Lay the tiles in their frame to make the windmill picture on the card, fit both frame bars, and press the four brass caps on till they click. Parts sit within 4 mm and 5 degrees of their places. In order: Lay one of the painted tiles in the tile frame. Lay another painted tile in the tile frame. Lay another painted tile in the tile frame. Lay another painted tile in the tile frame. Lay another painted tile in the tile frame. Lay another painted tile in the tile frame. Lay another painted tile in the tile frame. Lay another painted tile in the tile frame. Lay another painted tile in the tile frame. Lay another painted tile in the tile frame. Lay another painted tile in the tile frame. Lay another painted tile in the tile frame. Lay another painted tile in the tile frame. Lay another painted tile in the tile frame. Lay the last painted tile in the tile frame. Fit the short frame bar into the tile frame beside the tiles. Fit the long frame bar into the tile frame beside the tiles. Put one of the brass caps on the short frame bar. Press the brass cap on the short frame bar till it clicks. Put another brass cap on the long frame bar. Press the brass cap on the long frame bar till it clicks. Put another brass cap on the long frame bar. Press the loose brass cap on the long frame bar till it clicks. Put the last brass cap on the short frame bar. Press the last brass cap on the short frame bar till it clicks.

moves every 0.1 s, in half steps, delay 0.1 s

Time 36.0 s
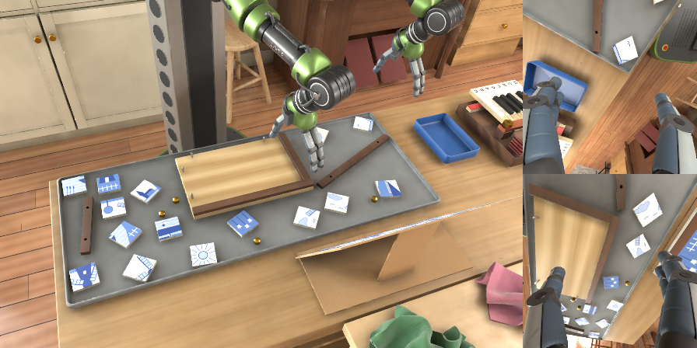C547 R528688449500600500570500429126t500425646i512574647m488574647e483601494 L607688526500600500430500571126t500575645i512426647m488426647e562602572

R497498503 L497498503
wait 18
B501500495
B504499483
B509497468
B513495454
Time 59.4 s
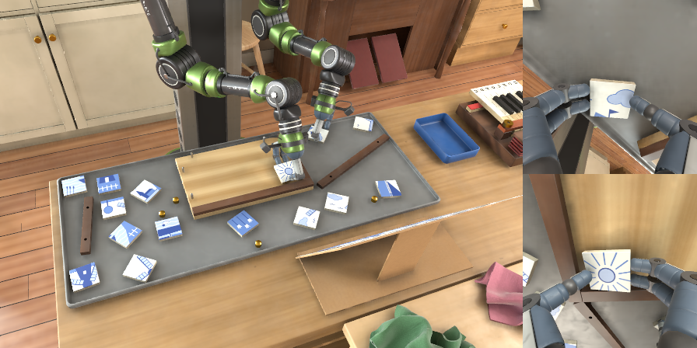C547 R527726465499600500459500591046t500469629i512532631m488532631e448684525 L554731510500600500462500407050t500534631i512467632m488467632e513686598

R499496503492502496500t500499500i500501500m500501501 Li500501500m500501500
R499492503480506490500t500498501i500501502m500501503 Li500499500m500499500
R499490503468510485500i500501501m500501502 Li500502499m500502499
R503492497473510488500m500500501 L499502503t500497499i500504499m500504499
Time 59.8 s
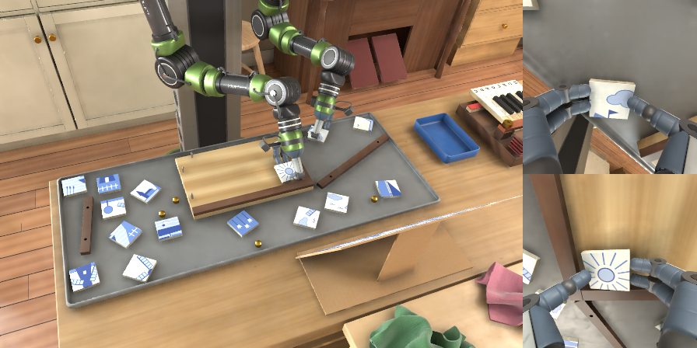C547 R527726465502600492462508592049t500467630i512533632m488533633e444685528 L554731510500600500462500407045t500530629i512468631m488468631e513686598

R507498489t500499501m500499499 L499500503
R509500482495502497500 L499498503
R509500482 Lt500496499
R505500488 L499496503t500495498i500504499m500504499
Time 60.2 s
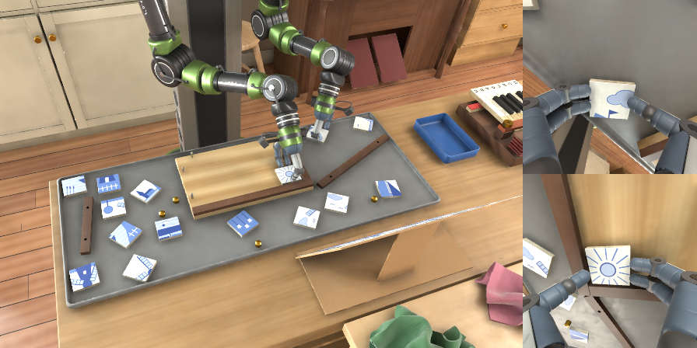C547 R529725462506598483465518592050t500466631i512533632m488533633e444685529 L554731510500600500462500407045t500531629i512469631m488469631e513686598

R501498496 L499494503
R498490501 L498494501t500493498i500505499m500505499
R496482506i500498500 L498494501
R494472508 L498494501t500492497i500506498m500506498
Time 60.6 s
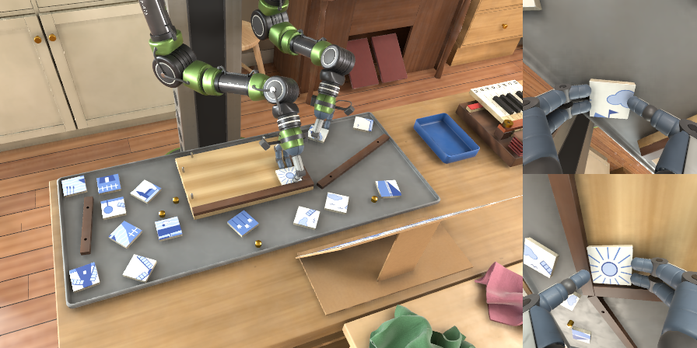C547 R529724461506598483465519592051t500466631i512534632m488534632e444685528 L554730510500600500462500407045t500531629i512469631m488469631e513686598

R494466508 L498492501
R496464506 L499492503t500491497i500508498m500508498
R497470505 L498490501
L498482501t500490496i500509497m500509497
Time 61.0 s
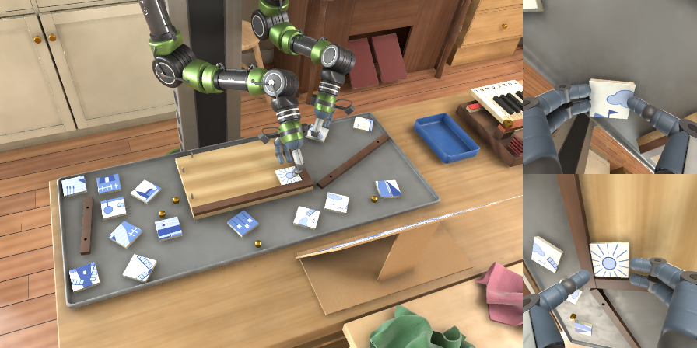C547 R528719462506598482465519592050t500466631i512533632m488533632e444685528 L554729510500600500462500408045t500531629i512469631m488469631e513686597

R499492503 L498470501
L499456503t500488495
L499446503
L498444501
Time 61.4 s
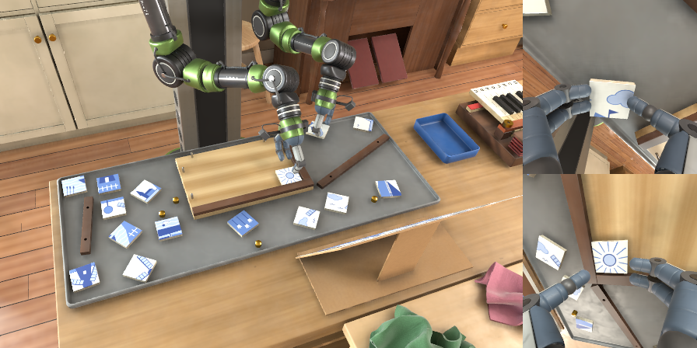C547 R528717463506598483465518592050t500466631i512533632m488533632e444685528 L554724510500600500462500408045t500531629i512469631m488469631e514686597

L500452500
L498470501
hold
hold
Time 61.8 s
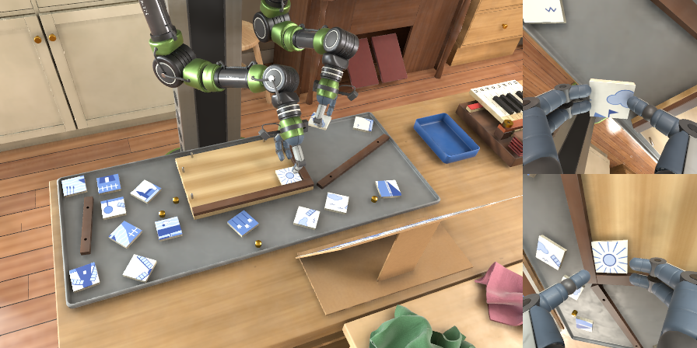C547 R528717463506598483465518592050t500466631i512533632m488533632e444685528 L554716510500600500462500407045t500531629i512469631m488469631e515686595

hold
R496498501502504499500
R496500501503510497500
R494500500509528495500
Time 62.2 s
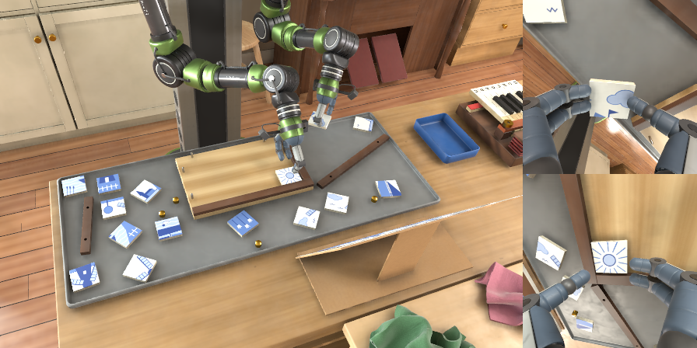C547 R528717463506598483468518593050t500466631i512533632m488533632e445685528 L554716510500600500462500407045t500531629i512469631m488469631e515686595

R492502502517546493500
R489504504526568489500
R486506502530582490500
R486506502534590493500
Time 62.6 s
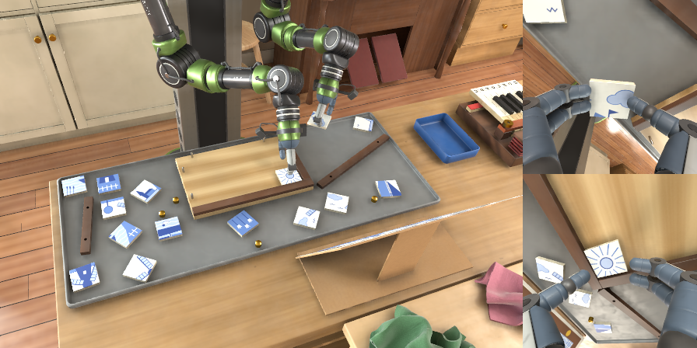C547 R527718463508600494504505600050t500466631i512533632m488533632e449683525 L554716510500600500462500407045t500531629i512469631m488469631e515686595

R484506503535590497500
R486504502532582500500
R488502502528568502500
R492502502520546502500
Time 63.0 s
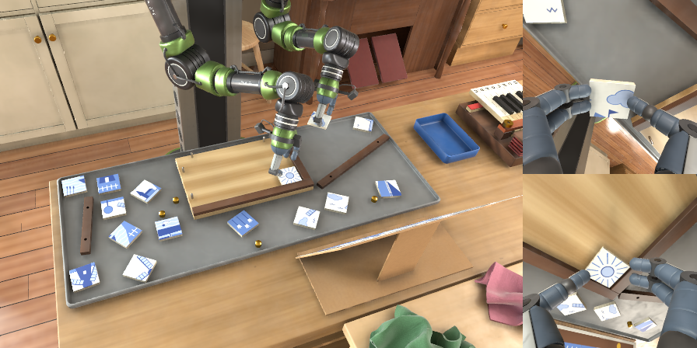C547 R525720464511599509553486584050t500466631i512533632m488533632e456679519 L554716510500600500462500407045t500531629i512469631m488469631e515686595

R494504502511528503500
R496516501
R496528501
R496530501
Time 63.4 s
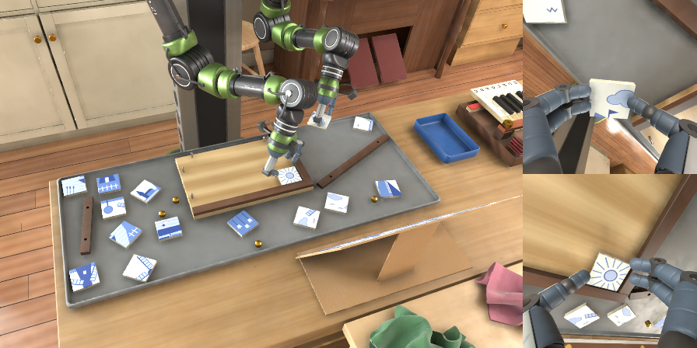C547 R524722464511598513563483576050t500466631i512533632m488533632e458678517 L554716510500600500462500407045t500531629i512469631m488469631e515686595

R499524503
R503512503
R508504506
R512498505
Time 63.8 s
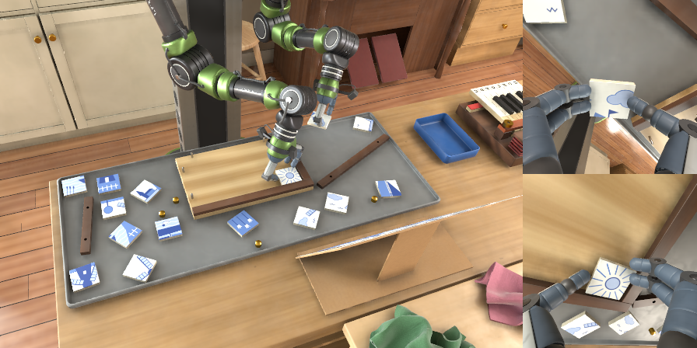C547 R525726464511599513563483576050t500466631i512533632m488533632e458678517 L554716510500600500462500407045t500531629i512469631m488469631e515686595

R512498505
hold
R501498504
R496492501
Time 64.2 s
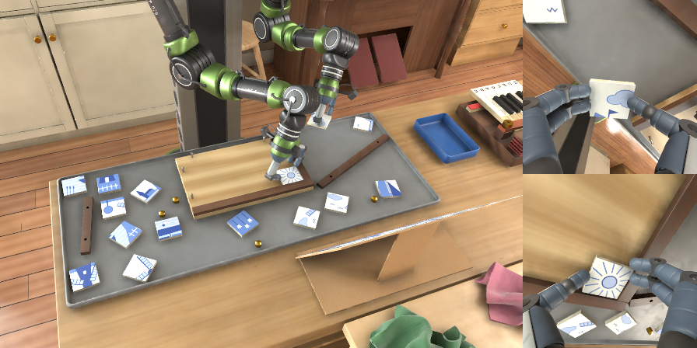C547 R526725465511599513563483576051t500465631i512533632m488533632e459678517 L554716510500600500462500407045t500531629i512469631m488469631e515686595

R492484501
R491472499
R493466498
R496464499
